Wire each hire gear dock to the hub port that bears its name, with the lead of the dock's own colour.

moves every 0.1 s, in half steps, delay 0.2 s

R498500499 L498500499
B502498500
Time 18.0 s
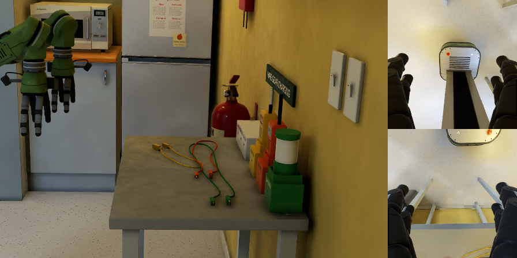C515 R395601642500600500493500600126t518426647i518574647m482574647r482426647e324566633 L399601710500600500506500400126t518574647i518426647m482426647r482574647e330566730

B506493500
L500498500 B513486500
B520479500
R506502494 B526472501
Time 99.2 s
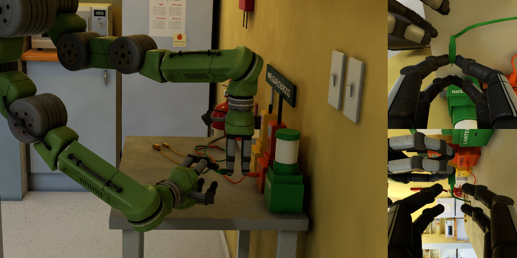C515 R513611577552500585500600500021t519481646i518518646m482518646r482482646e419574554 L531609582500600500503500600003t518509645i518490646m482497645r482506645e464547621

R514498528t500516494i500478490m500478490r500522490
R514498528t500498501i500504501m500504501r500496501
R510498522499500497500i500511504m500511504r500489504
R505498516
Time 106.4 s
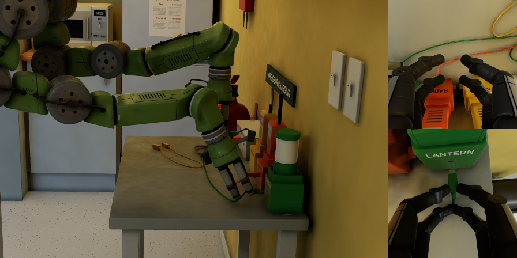C515 R536626589547588500500500400007t518491645i518513646m482504645r482496645e433566566 L520600632500600500503500600023t519519646i518480646m482480647r482520646e446555647

hold
R501500498
R504500499500498500500e508506502
R508498501
R510496501
R512496502
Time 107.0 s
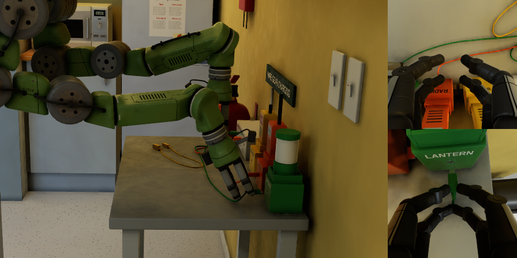C515 R536626589546589500500500400007t518491645i518513646m482504645r482496645e434566566 L520600632500600500503500600023t519519646i518480646m482480647r482520646e446555647

R510498501498498499500
R508498501
R506498500
hold
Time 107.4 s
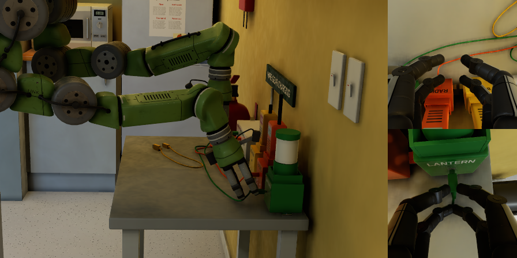C515 R539626590547589500501499400007t517491645i518513646m482504645r482496645e436566566 L520600632500600500503500600023t519519646i518480646m482480647r482520646e446555647

hold
hold
R506498500
R510498501
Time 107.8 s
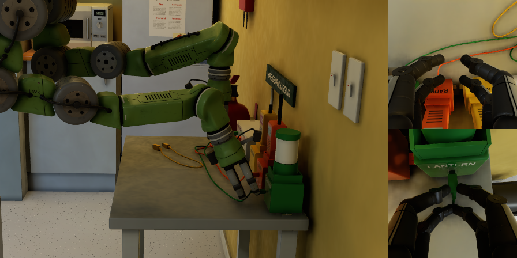C515 R539626590547588500501499400007t517491645i518513646m482504645r482496645e437566567 L520600631500600500503500600023t519519646i518480646m482480647r482520646e446555647

R515498500
R518496502
R520496502
R518498502
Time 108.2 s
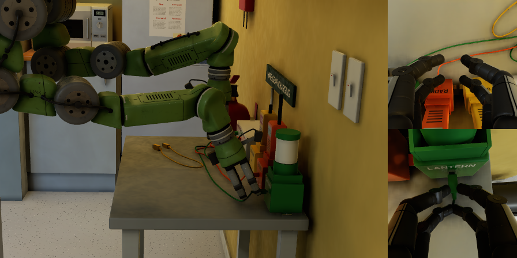C515 R540626589546589500501499400006t517491645i518514645m482504645r482496645e438566567 L520600631500600500503500600023t519519646i518480646m482480647r482520646e447555647

hold
R515498500
R515498500503500499500
hold
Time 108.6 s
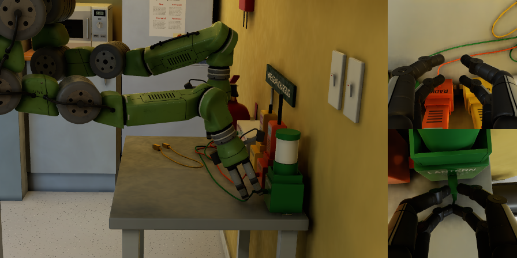C515 R541626590546589499501499400006t516491644i518514645m482504645r482496645e439566567 L519600632500600500503500600023t519519646i518480646m482480647r482520646e447555647

hold
R508498501
R504498501500500500500
R500498500
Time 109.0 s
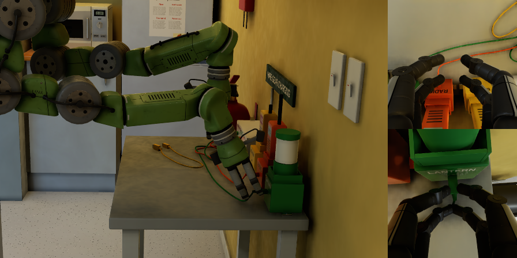C515 R541626590547588500501500400006t516491644i518514646m482504645r482496645e439566567 L520600632500600500503500600023t519519646i518480646m482480647r482520646e447555647

R496500499
R496500499
hold
R496498499
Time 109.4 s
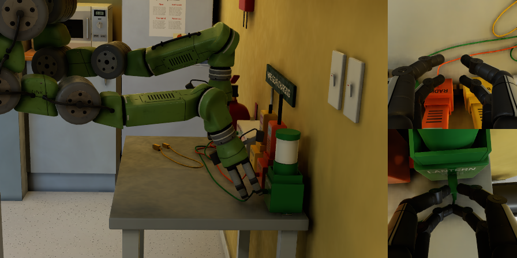C515 R541626590547588500501499400006t517491645i518514646m482504645r482496645e438566567 L520600632500600500503500600023t519519646i518480646m482480647r482520646e447555647

hold
Rt502536473i500448456m500453455r500547454
Rt502527482i500458470m500463470r500537469
R498500499t501506496i500483492m500491493r500509493
Rt500489501i500506500m500514501r500485501
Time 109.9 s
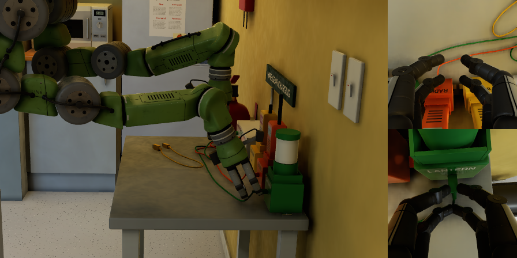C515 R541626590546589500501499400007t518491645i518514646m482505645r482496645e438566567 L520600632500600500503500600023t519519646i518480646m482480647r482520646e446555647

Rt500487502i500510501m500517502r500483502
Rt500488502i500511502
Rt500494501i500507501
Rt500499500i500502500
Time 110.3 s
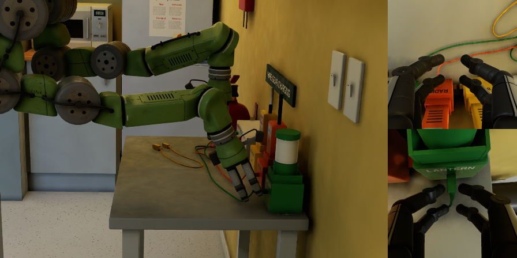C515 R541626589547589500501499400027t518478646i518521646m482519646r482481646e438566567 L520600631500600500503500600023t519519646i518480646m482480647r482520646e446555647

Rt500502500i500499500
Ri500499500
hold
R496494501
R492488499
R487478500
